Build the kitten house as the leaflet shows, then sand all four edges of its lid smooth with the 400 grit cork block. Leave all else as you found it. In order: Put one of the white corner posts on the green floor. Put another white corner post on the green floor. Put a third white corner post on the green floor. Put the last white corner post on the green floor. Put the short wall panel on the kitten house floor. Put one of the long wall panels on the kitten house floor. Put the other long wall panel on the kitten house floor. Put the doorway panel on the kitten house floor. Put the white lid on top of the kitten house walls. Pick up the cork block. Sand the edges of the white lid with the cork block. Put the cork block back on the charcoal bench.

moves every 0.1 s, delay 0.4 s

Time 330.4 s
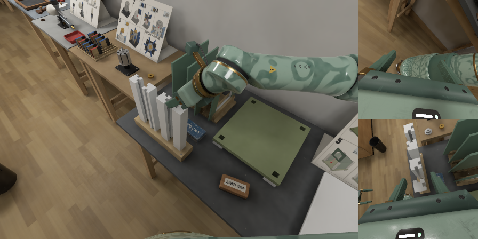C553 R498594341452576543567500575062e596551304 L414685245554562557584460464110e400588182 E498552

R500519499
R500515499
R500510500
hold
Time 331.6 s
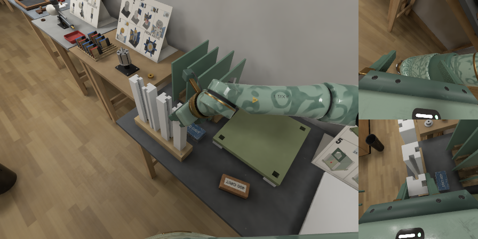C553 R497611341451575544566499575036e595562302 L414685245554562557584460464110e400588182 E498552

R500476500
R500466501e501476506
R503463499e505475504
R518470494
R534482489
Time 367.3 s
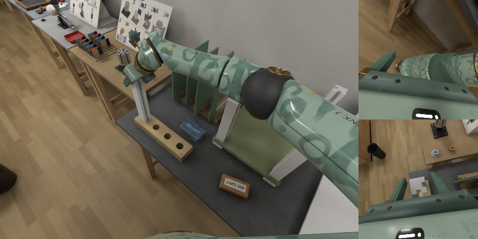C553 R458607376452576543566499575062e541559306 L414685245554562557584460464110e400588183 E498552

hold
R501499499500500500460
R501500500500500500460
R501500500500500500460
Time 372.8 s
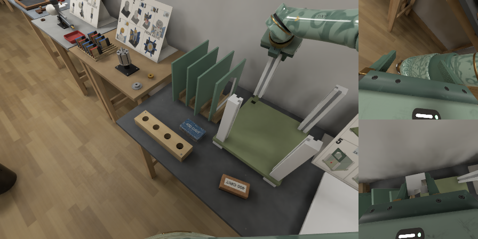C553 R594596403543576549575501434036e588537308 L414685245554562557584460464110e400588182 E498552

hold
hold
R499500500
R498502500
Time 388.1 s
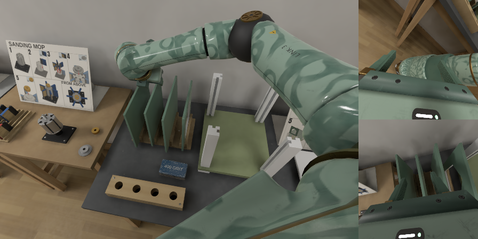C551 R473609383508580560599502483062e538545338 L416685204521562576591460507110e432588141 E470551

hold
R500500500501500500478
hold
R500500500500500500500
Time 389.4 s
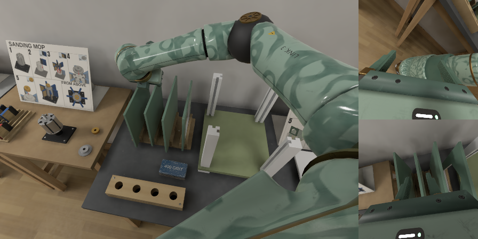C551 R474611383509580559599501484040e537546338 L416685204521562576591460507110e432588141 E470551

R500514499
R500506499
hold
R500500500
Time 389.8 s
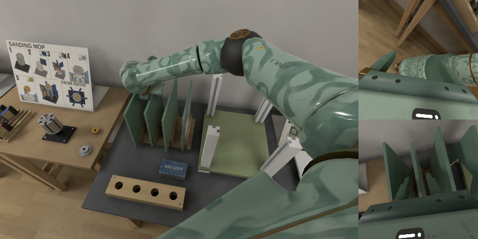C551 R474624383509580559599501483040e535553336 L416685204521562576591460507110e432588141 E470551

R500500500500500500460
hold
hold
hold
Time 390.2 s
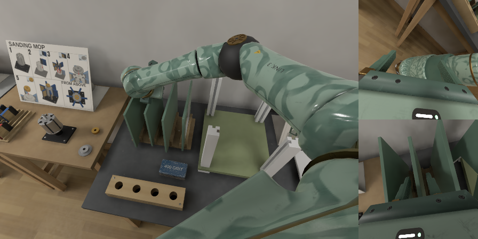C551 R473626383509580559599501484040e534555336 L416685204521562576591460507110e432588141 E470551

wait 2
R501488500
R501476500
R500465501
R500461500
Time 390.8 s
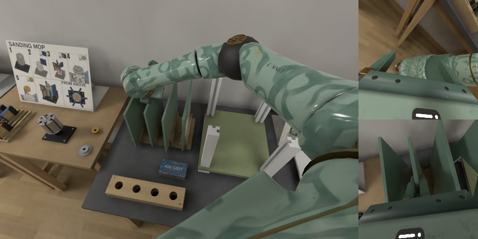C551 R473626383509580559599501484009e534555336 L416685204521562576591460507110e432588141 E470551

R500454500
R499448500e506469503
R499445501
R499445501
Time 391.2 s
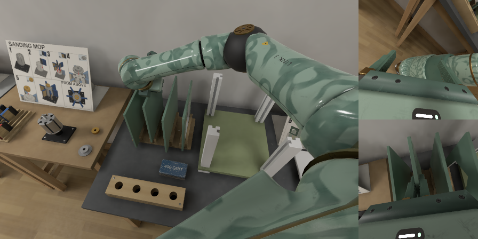C551 R474614383509580559599501484009e537549337 L416685204521562576591460507110e432588141 E470551

R499446500
R500444500
R500445501
R501446501
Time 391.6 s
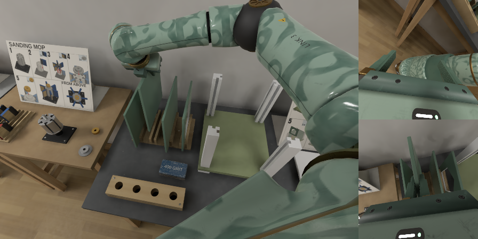C551 R474592383509580559599501484009e539536338 L416686204521562576591460507110e432588141 E470551

R508450501501504500500
R518456502501509500500
R529471503501513501500
R537486504500517501500
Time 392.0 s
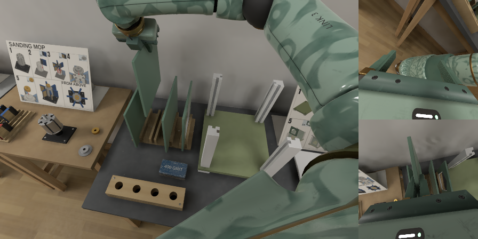C552 R474572383509580559599500484009e540528338 L416686204521562576591460507110e432588141 E470551

R541495504500518500500
R541497503500519499500
R541498503500519500500
R541498503500519500500
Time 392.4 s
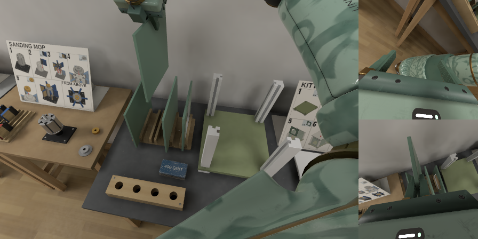C551 R483557384517580557595502470009e544518336 L416686204521562576591460507110e432588141 E470551

R541499502500518500500
R541499502500518500500
R540498502500519500500
R540498502500519500500
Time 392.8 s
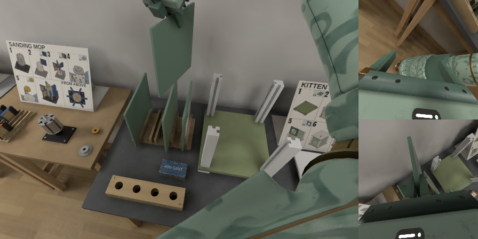C551 R501556386532580550583502445009e551514336 L416686204521562576591460507110e432588141 E470551

R540498502501519499500
R540499502501519499500
R540499502500519500500
R540498501500518500500
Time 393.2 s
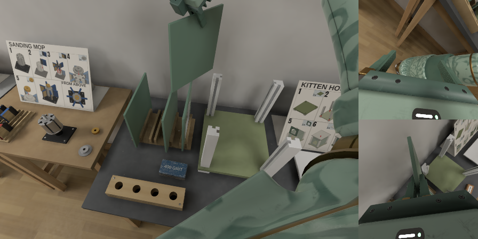C552 R520556387545581538563502422009e561511334 L416686204521562576591460507110e432588141 E470551

R539498501500518500500
R539498501500518500500
R538499501500518500500
R538499502501518500500
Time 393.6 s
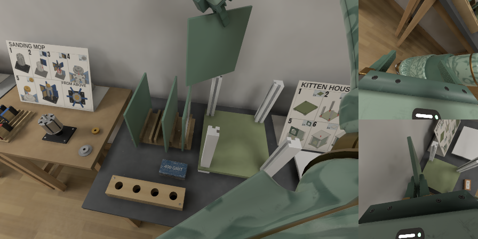C552 R538557388554581524539502408009e567510333 L416686204521562576591460507110e432588141 E470551

R538498502501518500500
R537498501500518499500
R535499501500517499500
R531501501500515500500e506509501
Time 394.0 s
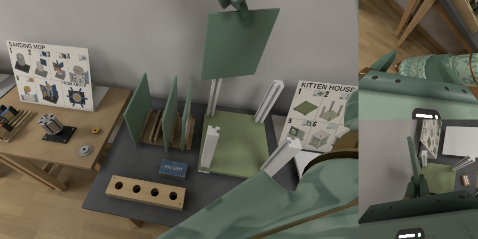C552 R553557389558581510515502401009e571510332 L416686204521562576591460507110e432588141 E470551

R520507501500509500500
R508511500500504500500
R501507499
hold
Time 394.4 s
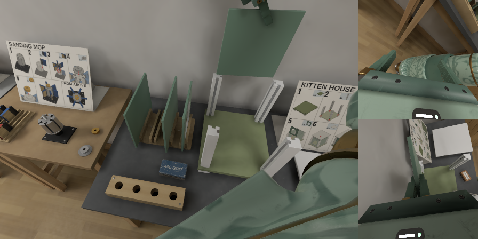C552 R569557390558581495489502401009e574511331 L416686204521562576591460507110e432588141 E470551

hold
hold
hold
hold
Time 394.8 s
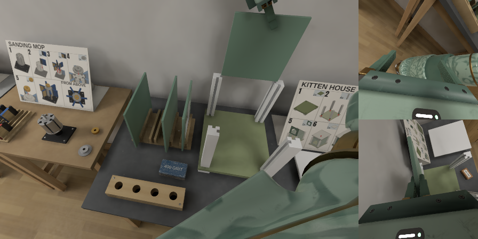C552 R572560390558581491482501402009e576514332 L416685204521562576591460507110e432588141 E470551

hold
R499498499
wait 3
R499500500
R499502500501499499500
R499504499
R500504499
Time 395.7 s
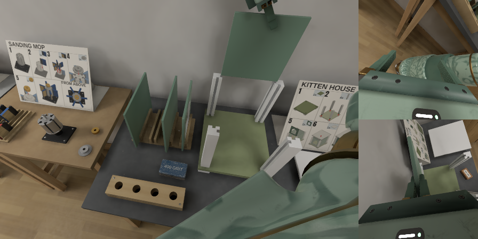C552 R572560390558581491483501402009e576514332 L416685204521562576591460507110e432588141 E470551

R500504499
R500504500
R500504500
R500504499
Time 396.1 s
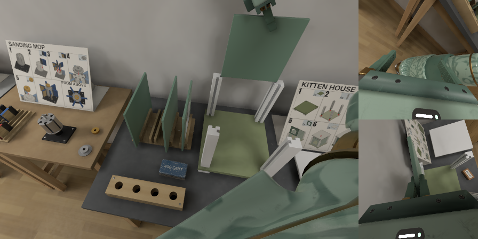C552 R572562390559581492484503401009e576514332 L416685204521562576591460507110e432588141 E470551

R500503499
R500501499
hold
hold
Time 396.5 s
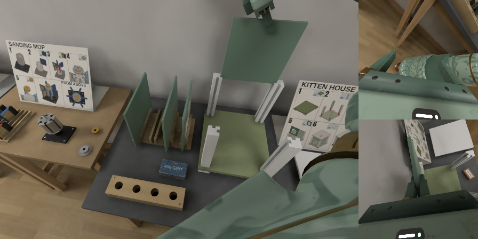C552 R572564390558581492483502401009e576516332 L416685204521562576591460507110e432588141 E470551

hold
R500513500
R500527500e504519504
R500537499
R500540499
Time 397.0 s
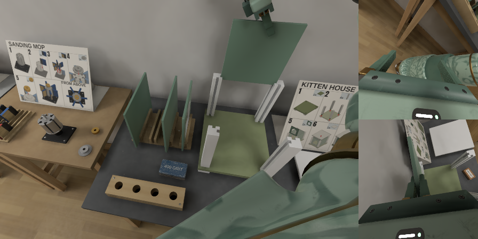C552 R572565390558581492483502401009e577516332 L416685204521562576591460507110e432588141 E470551

R500541499
R501541498
R501541498
R501542499
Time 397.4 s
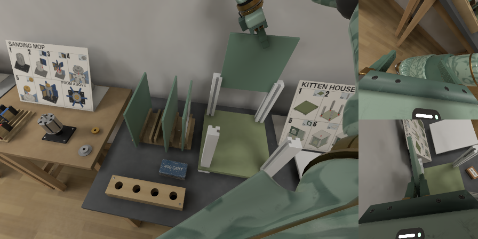C552 R572578390559581492483503401009e578522334 L416685204521562576591460507110e432588141 E470551

R500541499
R500540499
R500535499
R501529499
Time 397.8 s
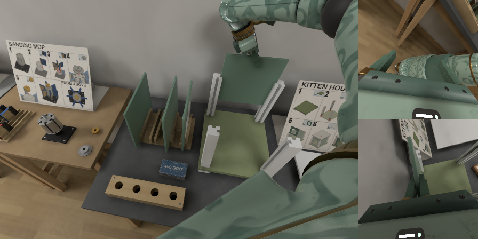C552 R572596390558581492483503401009e578532335 L416685204521562576591460507110e432588141 E470551

R501520499
R500512499
R500507499
R500506499
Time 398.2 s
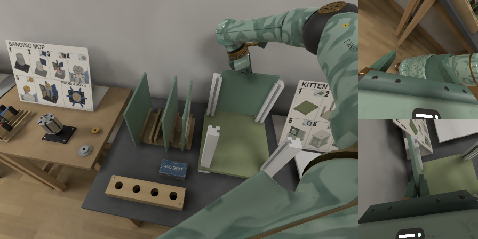C552 R572613391558581492483503401009e574541337 L416685204521562576591460507110e432588141 E470551

R500504499
hold
R501500499
hold
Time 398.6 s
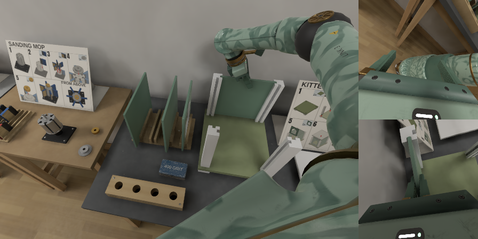C552 R572619391558581492483503401009e573545337 L416685204521562576591460507110e432588141 E470551

R500499500500500500500
hold
hold
hold
R500500500500500500531
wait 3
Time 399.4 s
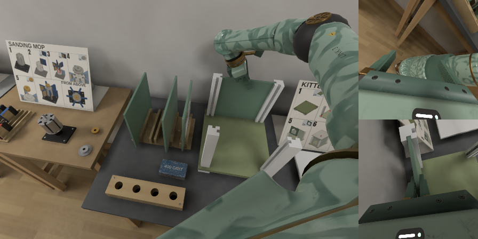C551 R572619391558581492483503401009e572545337 L416685204521562576591460507110e432588141 E470551

hold
hold
R500498499
R499488499
R496475500
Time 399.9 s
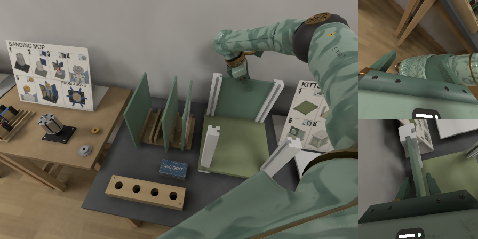C551 R572620391558581492483502401040e572545337 L416685204521562576591460507110e432588141 E470551

R486471499500496500500
R474474499500491500500
R464484498499486500500
R458494498499483499500
R456500497500482499500
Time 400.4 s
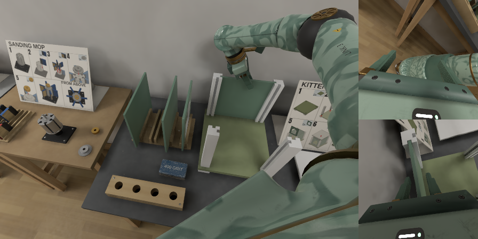C552 R571614391558581492483503401040e573542337 L416685204521562576591460507110e432588141 E470551

R456501497500482500500
R456500497499482500500
R455500497499482500500
R455500497500482500500e477498503
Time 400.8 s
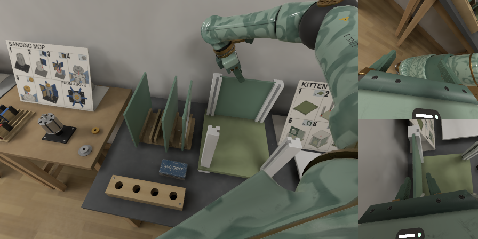C551 R557607390559581503503502400040e571538338 L416685204521562576591460507110e432588141 E470551

R455500497500482500500
R455500497500482501500
R455500497500482501500
R455500497500482500500
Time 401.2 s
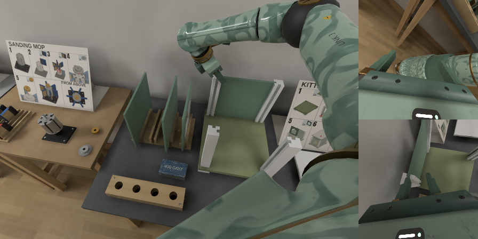C551 R537607388557580519530502405040e562538339 L416685204521562576591460507110e432588141 E470551

R455501497500482500500
R454500497500482501500
R454500497500482500500
R454500497500482500500
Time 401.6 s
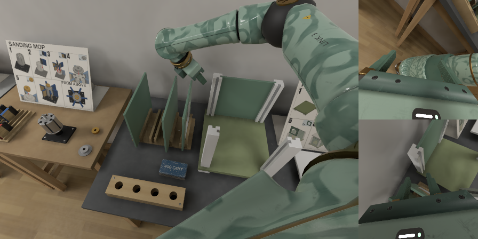C551 R517607387549580534555502416040e552538340 L416685204521562576591460507110e432588141 E470551

R454500496500482501500
R454500496500482501500
R454500496500481500500e475504494
R453500496500481500500e475503492
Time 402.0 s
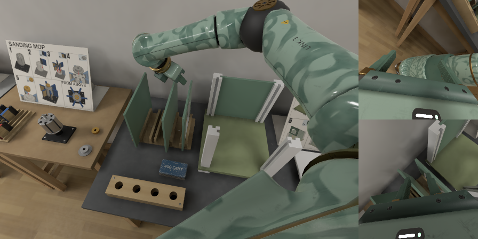C551 R497607385539580546575501434040e541540339 L416685204521562576591460507110e432588141 E470551

R453500496501482501500e475503491
R458503499501484501500e476508491
R464508502500485500500e480510490
R478512507500490501500
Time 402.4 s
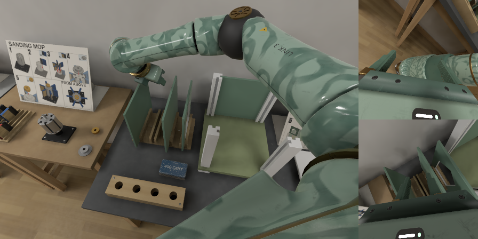C551 R474607383524580555592500460040e527543335 L416685204521562576591460507110e432588141 E470551

R493516511
R501513509
hold
hold
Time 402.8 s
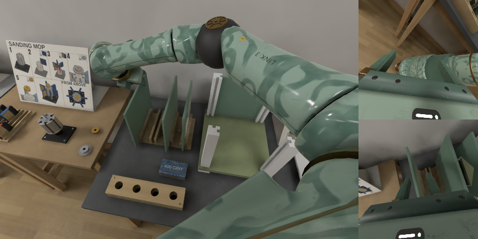C551 R458609382512580559598500480040e519546332 L416685204521562576591460507110e432588141 E470551

R501499501500500500500
R501500501
hold
hold
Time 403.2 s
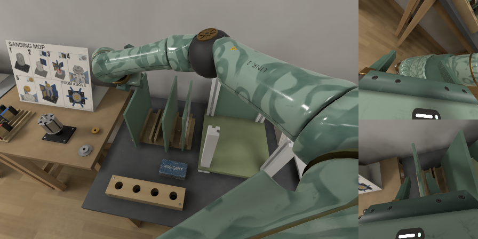C552 R456614385509580559599501484040e517550330 L416685204521562576591460507110e432588141 E470551

hold
hold
hold
hold
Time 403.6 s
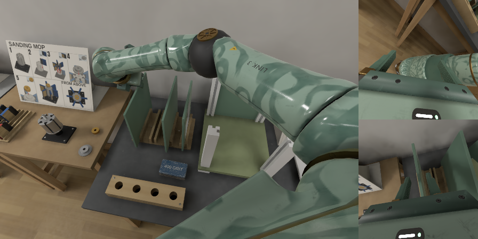C551 R456614385509580559599501484040e517550330 L416686204521562576591460507110e432588141 E470551

R501500500
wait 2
R500509501
R500519501
R500523500
R500521500
R501517500
R501513500
R500507499
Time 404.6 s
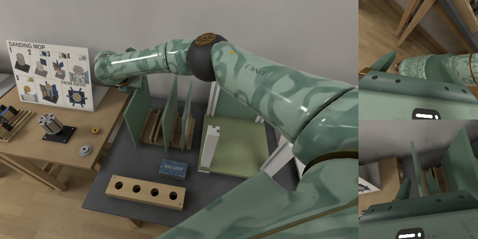C551 R457618386509580559599501483040e516552329 L416686204521562576591460507110e432588141 E470551

hold
hold
R500499500500500500460
hold
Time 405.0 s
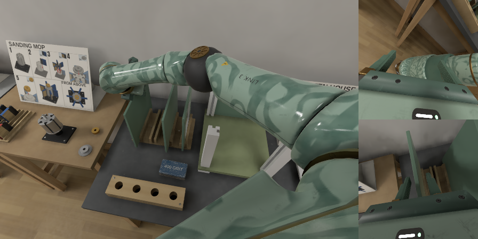C551 R457626386510580559599500483040e514558327 L416685204521562576591460507110e432588141 E470551

R500500500
hold
hold
hold
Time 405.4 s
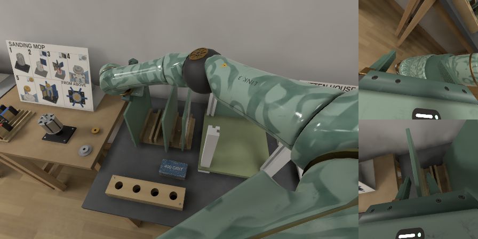C551 R456626386509580559599501484013e514558327 L416686204521562576591460507110e432588141 E470551

R501489500
R501477500
R500466501
R500461500
R500454500e508472508
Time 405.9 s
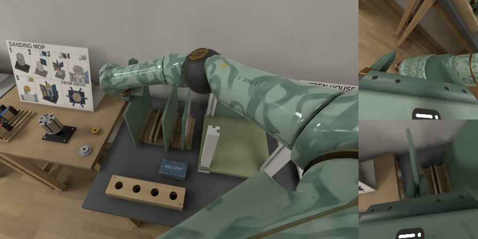C551 R456626386509580559599501483009e514558327 L416686204521562576591460507110e432588141 E470551

R500448500e507470508
R500446501e507470505
R499446501e506470502
R499446500
